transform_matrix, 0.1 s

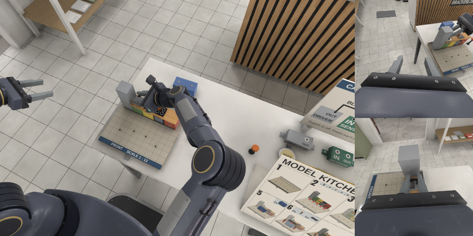R 572 119 936, 1 83 -56, 100 -1 0, 19. L 417 397 1029, 77 -28 -57, -34 -94 0, 59. Base. Camera 237 -212 1687, 38 18 -91, 43 -90 0
right matrix: 0.001 1.000 0.006 0.572 0.557 -0.006 0.830 0.119 0.830 0.002 -0.557 0.936; gripper: 0.019
left matrix: 0.539 -0.344 0.769 0.417 -0.199 -0.939 -0.280 0.397 0.818 -0.002 -0.575 1.029; gripper: 0.059
base: 0.000 0.000 0.000

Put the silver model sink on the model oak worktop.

right matrix: 0.005 1.000 0.004 0.572 0.564 -0.006 0.826 0.119 0.826 -0.002 -0.564 0.935; gripper: 0.059
